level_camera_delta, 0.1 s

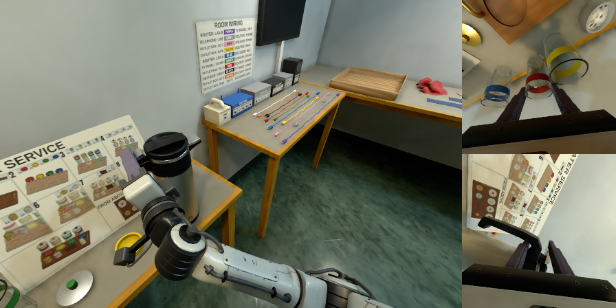R -230 296 351, -60 0 80, -22 -96 -16, 50. L -804 432 249, -25 78 57, -92 0 -39, 67. Base. Head -14 38. Camera 548, 0 61 79, 100 0 0

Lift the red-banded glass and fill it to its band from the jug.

R500500500499500501490 L500500500500500500490 B500500500
